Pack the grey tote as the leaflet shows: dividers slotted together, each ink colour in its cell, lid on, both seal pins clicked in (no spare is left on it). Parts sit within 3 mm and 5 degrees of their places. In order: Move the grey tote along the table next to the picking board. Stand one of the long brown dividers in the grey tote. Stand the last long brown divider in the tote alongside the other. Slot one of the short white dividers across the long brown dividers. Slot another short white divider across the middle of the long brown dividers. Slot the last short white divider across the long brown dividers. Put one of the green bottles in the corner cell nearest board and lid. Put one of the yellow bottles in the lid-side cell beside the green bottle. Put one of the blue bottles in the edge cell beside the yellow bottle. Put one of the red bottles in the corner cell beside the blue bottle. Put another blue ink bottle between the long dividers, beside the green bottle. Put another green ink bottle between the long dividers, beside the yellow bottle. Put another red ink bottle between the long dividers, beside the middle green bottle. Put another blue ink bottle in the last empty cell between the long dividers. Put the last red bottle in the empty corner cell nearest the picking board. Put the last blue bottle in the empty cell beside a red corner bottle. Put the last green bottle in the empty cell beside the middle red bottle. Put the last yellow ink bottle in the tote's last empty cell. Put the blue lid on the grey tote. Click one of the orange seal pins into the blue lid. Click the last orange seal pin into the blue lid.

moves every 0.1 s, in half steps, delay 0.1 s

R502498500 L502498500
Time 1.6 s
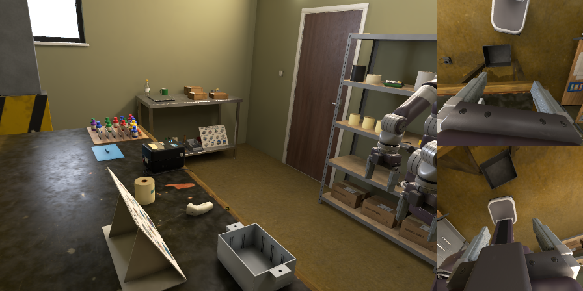C519 R659623497500600500472500596094e715531520 L654626432499600500529500404094e715536431

R502496500 L502496500
R502486500e500488500 L502488500e500488500
R502474500e500474500 L502474500e500474500
R502462500e498462500 L502462500e500462500
R502454498e502458500 L502454500e502458500
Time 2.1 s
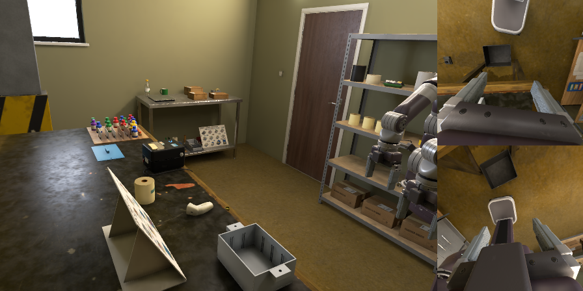C519 R659621497501600500472500596094e715529520 L654623432499600500529500404094e715534431

R502444498e505456503 L502444500e506454499
R502446500e504456501 L502446500e504452499
R502452500e500454500 L504452499e500454500
R502458500e498454500 L502456498e500456500
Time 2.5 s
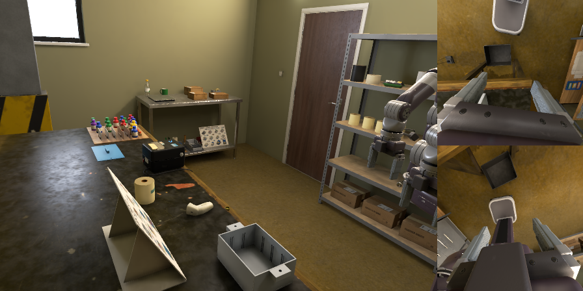C519 R659610497500600500472500596094e716520520 L654613433499600500529500404094e715524431

R502456500e500454500 L500454500e500456500
R502454500e500454500 L502454500e500456500
R502454500e500454500 L502456500e500456500
R502454500e500456500 L502456500e500456500
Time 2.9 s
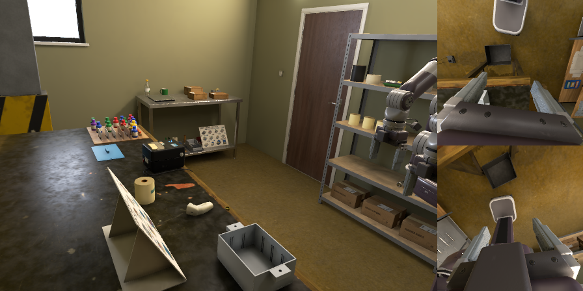C519 R659601497501600500472500596094e716510520 L654603432499600500529500404094e715515431

R502452500e502456500 L502452500e502454500
R502452498e502454500 L502450500e502452500
R504452499e500452500 L502452500e500454500
R502454500e500454500 L502454500e500456500
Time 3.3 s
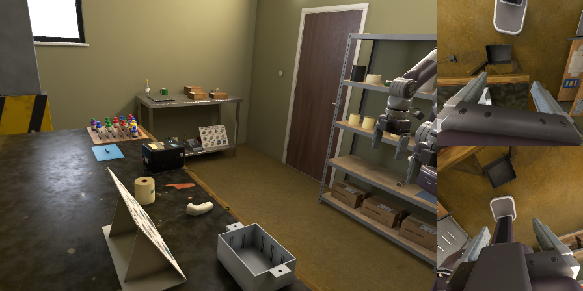C519 R659591497500600500472500596094e716501520 L654594432499600500529500404094e715505431

R502456500e498454500 L502456500e500456500
R502456500e498456500 L502456500e500458500
R502462500e498458500 L502462498e498458500
R502472500e495462497 L502472498e496464499
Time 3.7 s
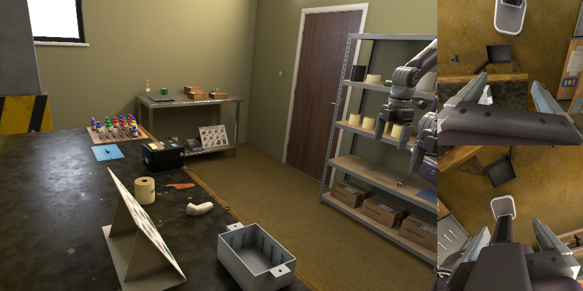C519 R659582497501600500472500596094e716491520 L654585433499600500529500404094e715496431

R502484500e496476499 L504484501e498480500
L502492500
hold
hold
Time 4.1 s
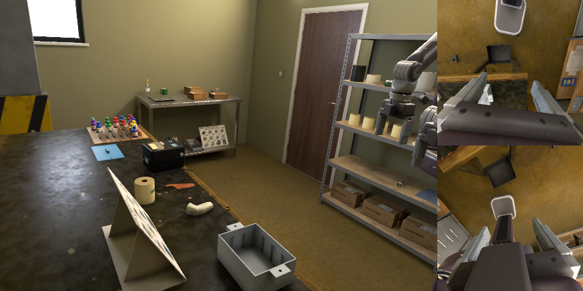C519 R659579497501600500472500596094e715486520 L654581433499600500529500404094e715491431

hold
hold
B501497501
B502491502
B503484503
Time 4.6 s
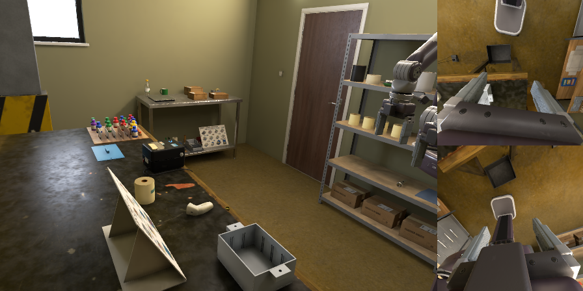C519 R659578497500600501472500596094e715486520 L654581432499600500529500404094e715491431

R499500506 B505478503
B507473504
B508467506
B509461507
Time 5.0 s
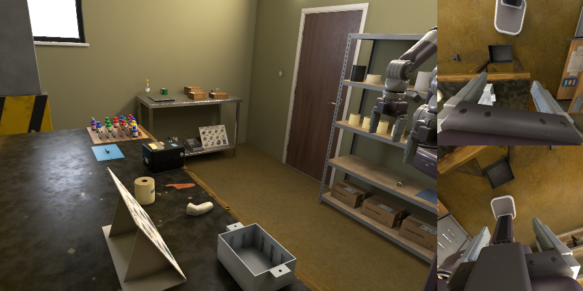C519 R655578504500600501471500596094e710486528 L650581439499600500530500405094e711491439

B510456508
B511451508
B513446509
B514442510
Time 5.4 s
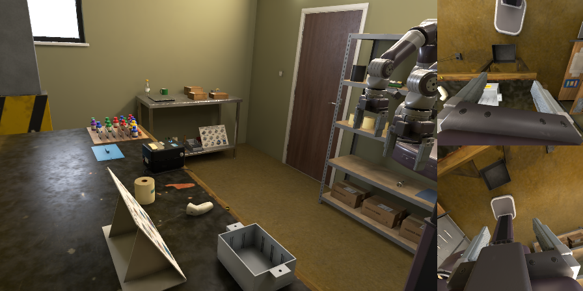C519 R645578518500600501469499595094e700486543 L642581452499600500532500405094e703491454

B515438511
B515435511
B516432512
B517429513
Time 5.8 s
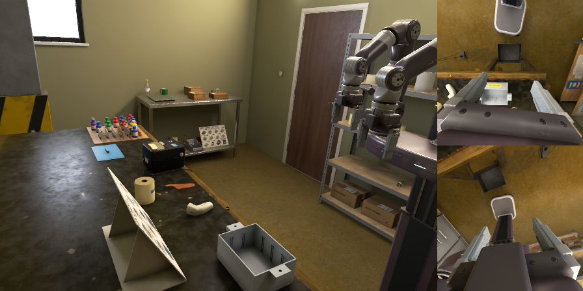C519 R631578537500600501466500594094e685486564 L629581472499600500535500406094e690491475

B517428513
B517427513
B517426513
B518425513
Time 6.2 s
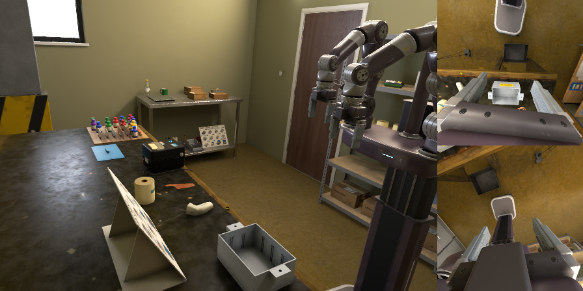C519 R613578560500600501462500593094e666486588 L614581495499600500538500408094e675491500

B518425513
B518426513
B517428512
B517429512
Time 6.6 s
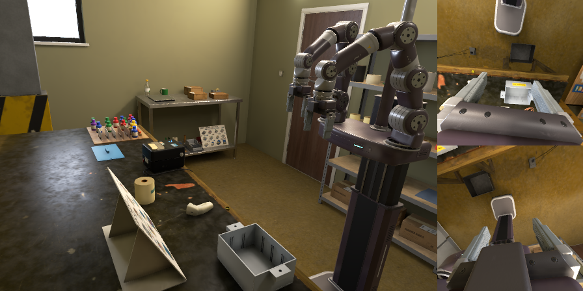C519 R594578583501600500459500591094e646486612 L597581517499600500542500409094e658491524

B516432512
B515435511
B515438511
B514442510
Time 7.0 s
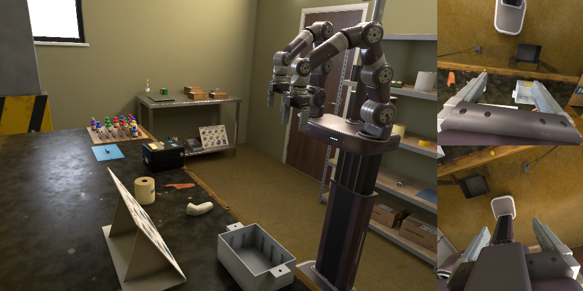C519 R576579603501600500456500590094e627486634 L581581538499600500545500411094e642491547

B513446510
B511450509
B510455508
B509460507
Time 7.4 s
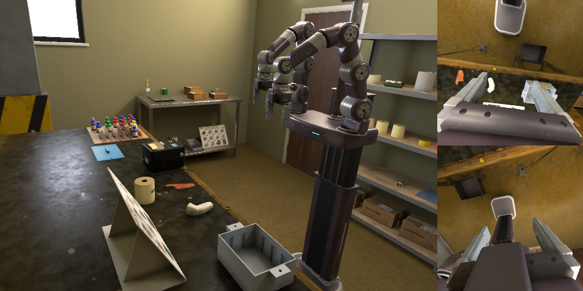C519 R560579618501600500453500588094e610486651 L567581554500600500548500412094e628491564

B508466506
B507472505
B505478503
B504484502
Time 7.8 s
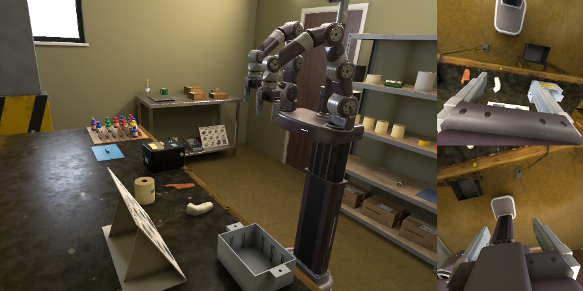C519 R550579628501600500452500588094e600486662 L559581564500600499549500413094e619491575

B502490502
B503496501
B510499500
B524500500
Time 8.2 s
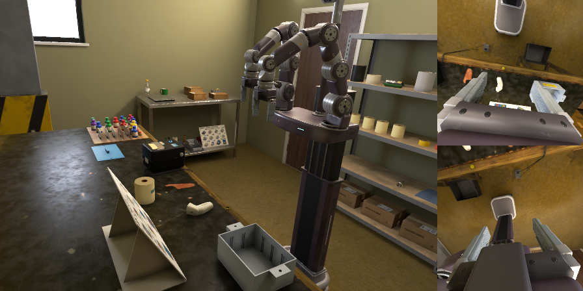C519 R547578631501600500451500587094e596486665 L556581567499600500550500413094e616491579

B538501500
B547501500
B547500500
B540500500
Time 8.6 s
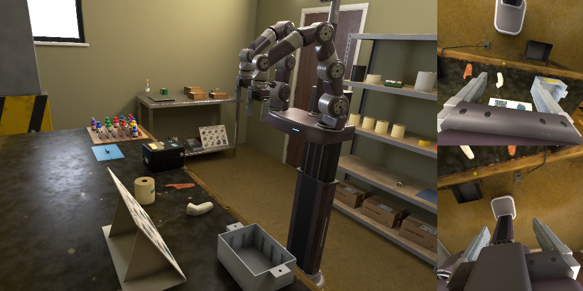C519 R536578624500600500451500587094e584486658 L545580560499600499549500413094e603492572

B526500500
hold
hold
hold
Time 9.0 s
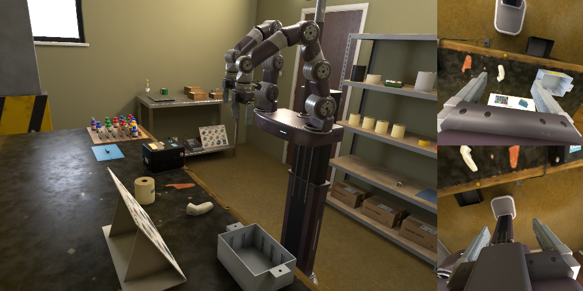C519 R523579617501600501451500587094e575486654 L532582553500600500550500413094e595491566

hold
hold
hold
hold
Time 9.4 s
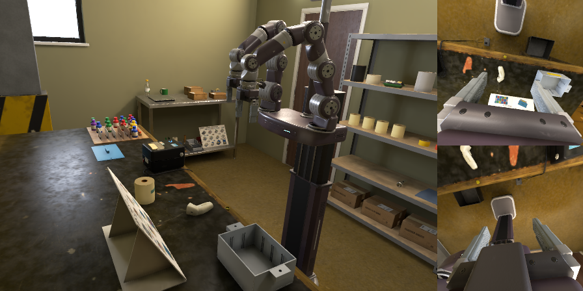C519 R527578619500600500451500587094e575486653 L535580554499600500550500413094e594491566

hold
hold
hold
L511514476500510500460
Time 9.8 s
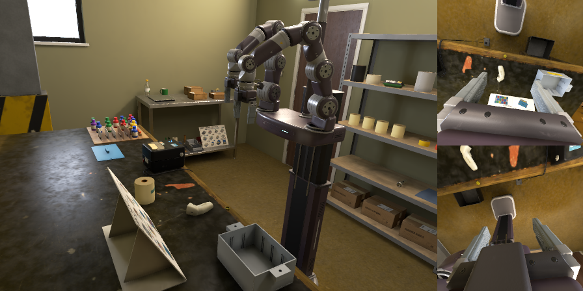C519 R525578618500600501451500587094e575486653 L534581554499600500550500413094e594491566

L515532450500522500460
L523544427500532500460
L527548418500536500473
L533552414500540500500
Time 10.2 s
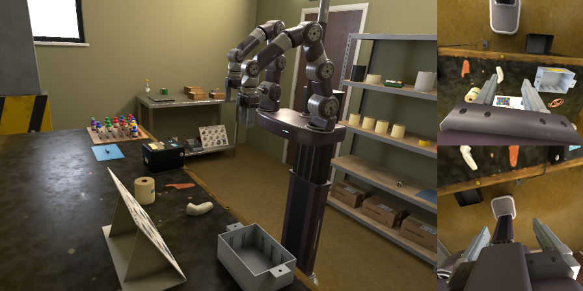C519 R525578618500600500451500587094e575486653 L537586545499600500537500407052e593492563

L536552413499540502500
L535552415499540502500
L533552414497540501500
L532554413497540501500
